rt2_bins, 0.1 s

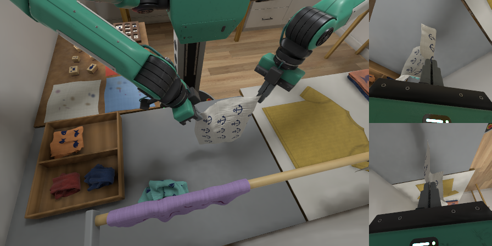R 547 -159 276, 2 53 -85, -100 4 0, 2. L 543 45 305, 11 -21 -97, 86 51 -1, 2. Base. Camera 826 -283 719, -50 15 -85, 24 97 3

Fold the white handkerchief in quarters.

0 128 128 129 122 127 129 255 128 130 126 127 127 114 255 128 128 128
